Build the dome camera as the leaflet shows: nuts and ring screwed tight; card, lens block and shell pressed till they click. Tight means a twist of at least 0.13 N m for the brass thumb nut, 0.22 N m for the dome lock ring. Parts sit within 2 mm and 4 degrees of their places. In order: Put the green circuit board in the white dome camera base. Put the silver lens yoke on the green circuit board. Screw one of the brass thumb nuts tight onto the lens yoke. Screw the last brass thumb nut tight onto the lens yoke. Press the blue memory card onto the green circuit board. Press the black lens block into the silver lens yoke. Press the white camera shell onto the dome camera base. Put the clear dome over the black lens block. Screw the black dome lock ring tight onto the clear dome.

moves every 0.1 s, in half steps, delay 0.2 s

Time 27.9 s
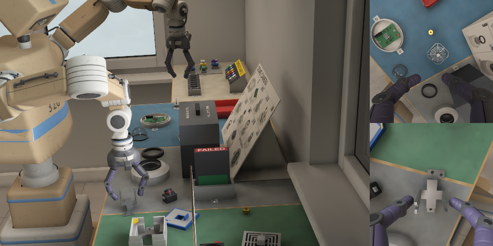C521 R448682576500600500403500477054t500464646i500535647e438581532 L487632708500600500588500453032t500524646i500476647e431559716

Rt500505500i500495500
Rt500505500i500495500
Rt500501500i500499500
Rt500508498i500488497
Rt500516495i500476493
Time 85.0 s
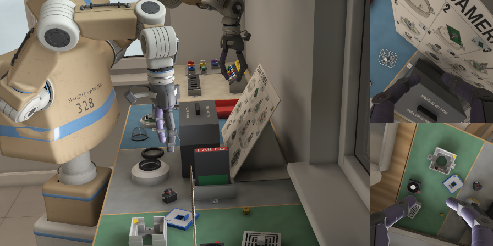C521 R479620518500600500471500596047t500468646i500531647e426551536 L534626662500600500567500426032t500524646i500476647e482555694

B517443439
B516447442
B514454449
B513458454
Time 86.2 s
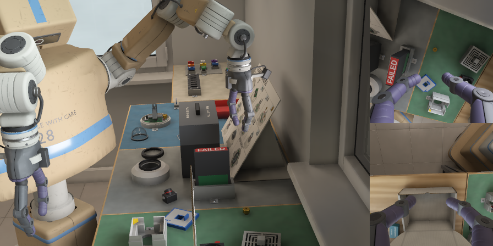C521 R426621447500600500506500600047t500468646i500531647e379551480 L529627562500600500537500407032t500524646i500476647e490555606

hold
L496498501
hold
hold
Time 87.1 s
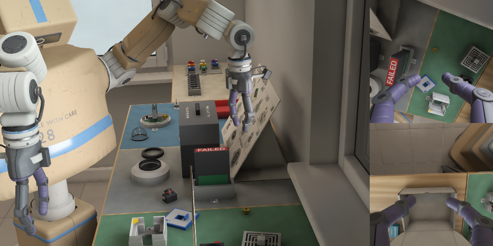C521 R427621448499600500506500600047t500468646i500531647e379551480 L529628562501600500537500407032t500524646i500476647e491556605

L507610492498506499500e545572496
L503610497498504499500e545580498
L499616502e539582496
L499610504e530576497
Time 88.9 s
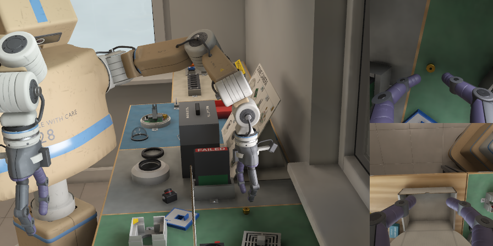C521 R427621448499600500506500600047t500468646i500531647e379551480 L532676559500600500531500405032t500524646i500476647e507586605

L497534503
L497544503
L497542501
L497534501
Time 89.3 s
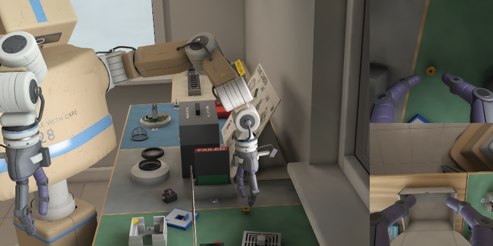C521 R427621448499600500506500600047t500468646i500531647e379551480 L532681559500600500531500405032t500524646i500476647e507588604

L497522501
L496510501
L497502501
hold
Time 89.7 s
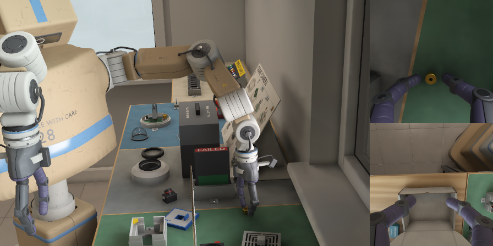C521 R427621448499600500506500600047t500468646i500531647e379551480 L532688559500600500531500405032t500524646i500476647e508593603

hold
Lt500495500i500505500
hold
Lt500495500i500505500
Lt500495500i500505500
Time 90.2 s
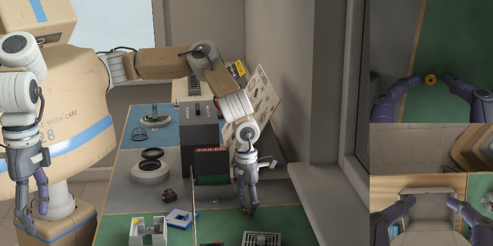C521 R427621448499600500506500600047t500468646i500531647e379551480 L532688559500600500531500405028t500522646i500478647e508594603

Lt500495500i500505500
Lt500495500i500505500
Lt500495500i500505500
Lt500497499i500505498
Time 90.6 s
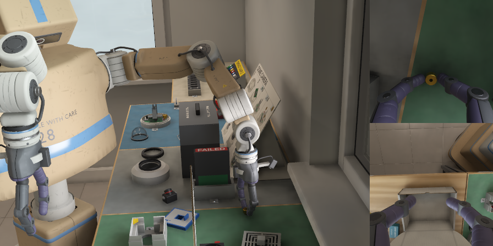C521 R427621448499600500506500600047t500468646i500531647e379551480 L532688559500600500531500405017t500516646i500483647e508594603

Lt500493497i500512495
Lt500488494i500519491
Lt500487494i500519491
Lt500487494i500519492
hold
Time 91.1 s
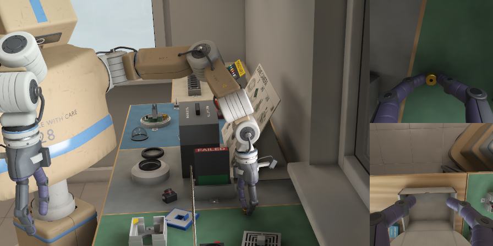C521 R427621448499600500506500600047t500468646i500531647e379551480 L532688559500600500531500405013t500515646i500485646e508594603

hold
L497480503
L497460503
L495426503
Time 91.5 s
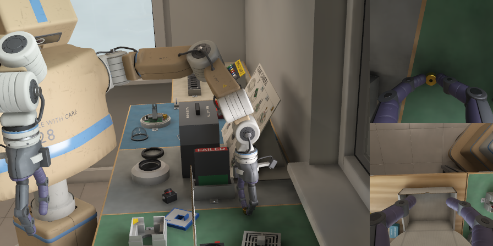C521 R427621448499600500506500600047t500468646i500531647e379551480 L532688559500600500531500405013t500514646i500485646e508594603

L492400506
L481384519500506500500
L469380532501512503500
L460382546501514503500e482422549
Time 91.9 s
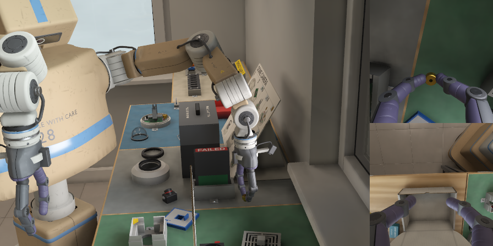C521 R427621448499600500506500600047t500468646i500531647e379551480 L531675560501600500531499405013t500514646i500485646e507585606

L452388552502516501500e474418555
L442396563502518501500e469420566
L434410569501518503500e464428573
L426424579501518503500e465442583
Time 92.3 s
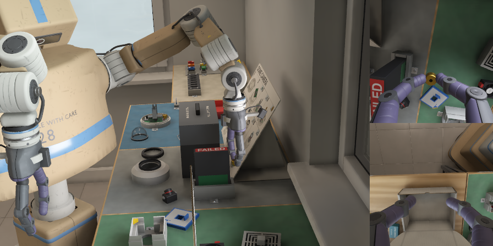C521 R427621448499600500506500600047t500468646i500531647e379551480 L524651568501600499522499402013t500514646i500485646e504569618

L423440583501518503500e469462584
L433452573501514503500
L451468554501510503500
L472482529
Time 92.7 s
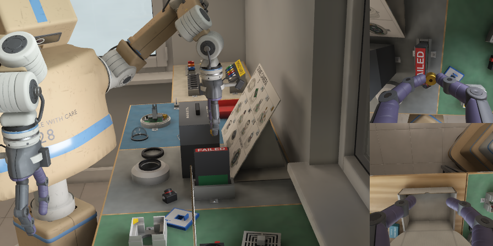C521 R427621448499600500506500600047t500468646i500531647e379551480 L510635583501600499509499400013t500514646i500485646e497556637

hold
hold
L497498501502500501500
L497496501
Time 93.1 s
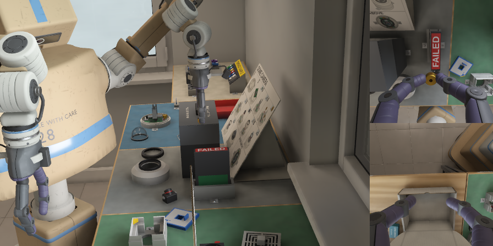C521 R427621448499600500506500600047t500468646i500531647e380551480 L504631590500600499505499400013t500514646i500485646e495555644

B497504505
B492510513
B486517523
B480524533
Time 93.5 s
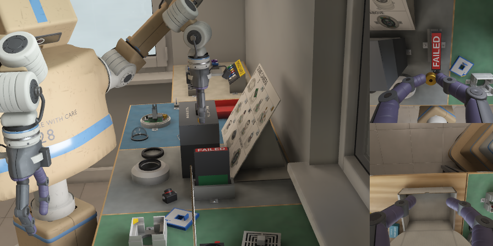C521 R427621448499600500506500600047t500468646i500531647e380551480 L504631591500600500505500400013t500514646i500485646e494555645

B475531543
B470537551
B466540556
B461545562
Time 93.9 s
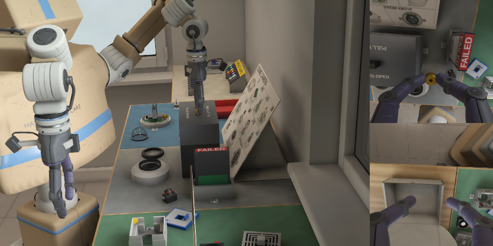C521 R439621464499600500497499600047t500468646i500531647e389551492 L502631613500600500514500401013t500514646i500485646e488555667

B459547565
B458549569
B457549570
B458548568
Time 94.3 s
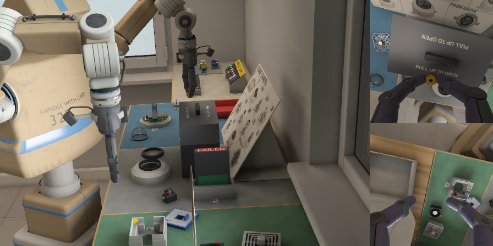C521 R457621498499600500480500598047t500468646i500531647e403551517 L494631656500600500531500405013t500514646i500485646e471555706

B458548566
B462545562
B466541557
B469536551
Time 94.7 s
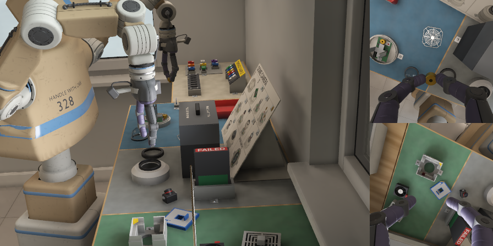C521 R471621540499600500461500592047t500468646i500531647e414551547 L476631702500600500549500413013t500514646i500485646e443555746

B473531543
B480524533
B486518525
B492511515
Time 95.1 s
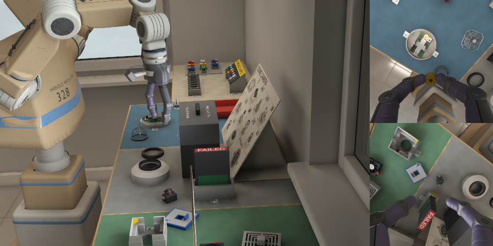C521 R475621573499600500447500585047t500468646i500531647e419551571 L456631734500600500561500421013t500514646i500485646e418555772

hold
hold
hold
hold
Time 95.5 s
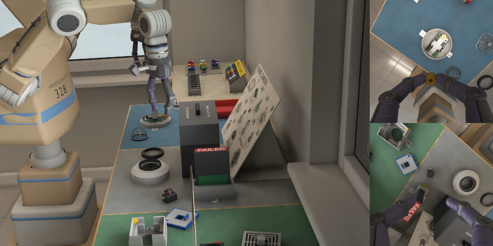C521 R476621584499600500443500582047t500468646i500531647e420551580 L449631743500600500565500424013t500514646i500485646e409555779

L495498503
hold
hold
hold
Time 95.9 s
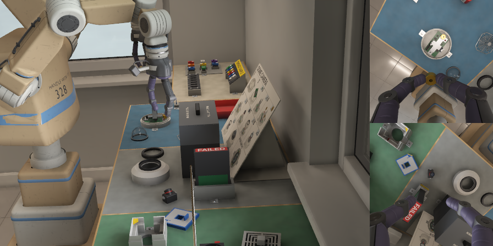C521 R476621583499600500443500582047t500468646i500531647e419551579 L449631743500600500565500424013t500514646i500485646e409555780

L496522499500526500500
L494548498500554500500
L494576500500578500500
L494592500501586498500
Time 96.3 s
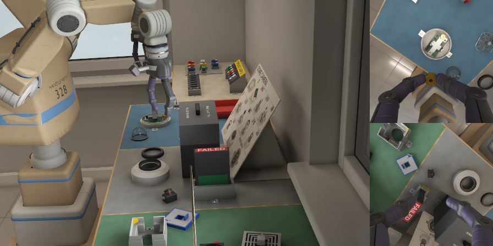C521 R476621583499600500443500582047t500468646i500531647e419551579 L449633743500600500561500420013t500514646i500485646e409556780

L494604498499568497500
L494612498498546499500
L496614499500522500500e550574508
L497612501e548584507
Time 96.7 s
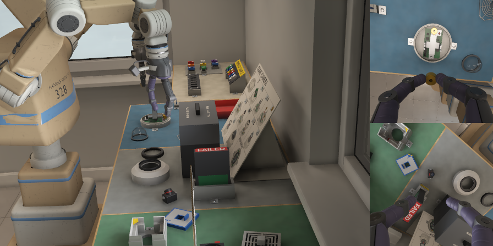C521 R476621583499600500443500582047t500468646i500531647e419551579 L449652743500600500511500401013t500514646i500485646e416564782

L497592501e536574505
L497566501e522554505
L498534499e512532502
hold
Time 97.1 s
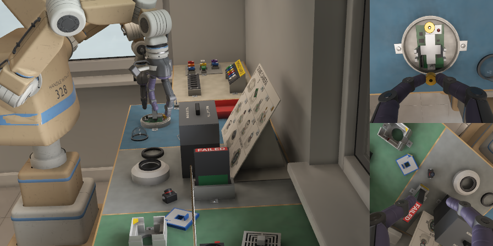C521 R476621583499600500443500582047t500468646i500531647e419551579 L448674743499600500501500400013t500514646i500485646e425579784

hold
hold
L499500497
L499502497
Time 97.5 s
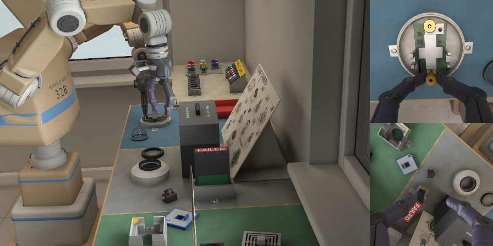C521 R476621583499600500443500582047t500468646i500531647e419551579 L448679743500600500501500400013t500514646i500485646e426583784

L497506497
L497506497
L499506497
L498506499
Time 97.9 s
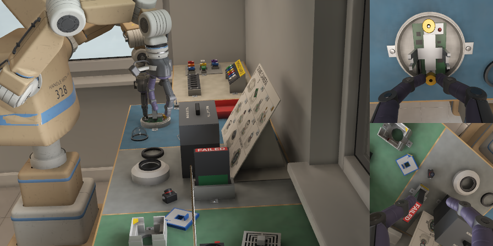C521 R476621583499600500443500582047t500468646i500531647e419551579 L448680742500600500501500400013t500514646i500485646e426584784

L498506499
L498506499
L498506499
L498508499
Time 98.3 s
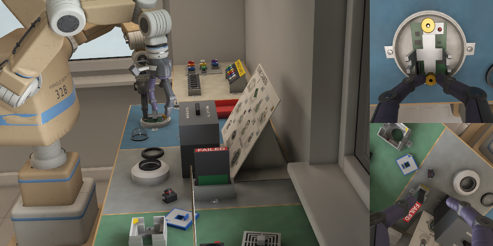C521 R476621583499600500443500582047t500468646i500531647e419551579 L448682742500600500501500400013t500514645i500485646e427585783

hold
L498496499
hold
hold
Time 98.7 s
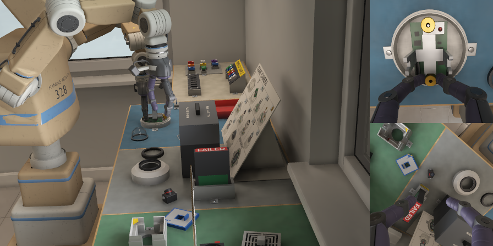C521 R476621583499600500443500582047t500468646i500531647e419551579 L448683742500600500501500400012t500514645i500485646e428586783

hold
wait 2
L498498499500502500500t500492497i500513495
Lt500498499i500503499
L496494499t500502500i500499500
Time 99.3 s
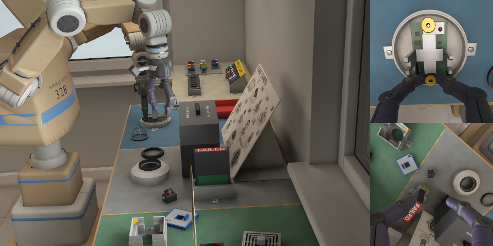C521 R476621583499600500443500582047t500468646i500531647e419551579 L448683742500600500501500400013t500514645i500485646e427586783

L497492503t500503500i500497500
L507492519t500504500i500496500
L509494530
L479496525501498498500
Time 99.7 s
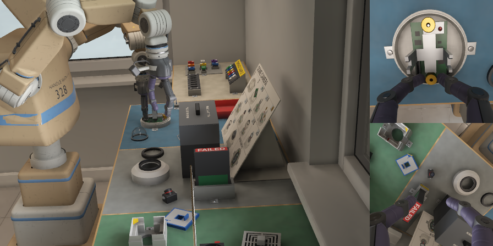C521 R476621583499600500443500582047t500468646i500531647e419551579 L448682743500600500500500400018t500518646i500482646e427586784

L445500508t500495498
L445500474t500491497
L480498443t500491497
L527498448t500499500
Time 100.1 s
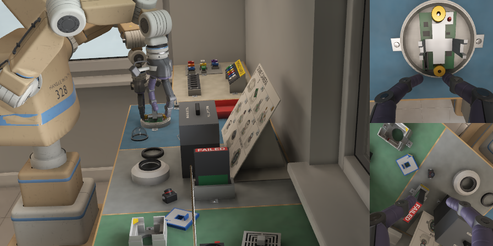C521 R476621583499600500443500582047t500468646i500531647e419551579 L443682746500600500501500400026t500522646i500480647e423586788

L559498481t500503501e527496469
L547498530e493498508
L522496557i500508498e467502538
L468498548i500505499e460508546
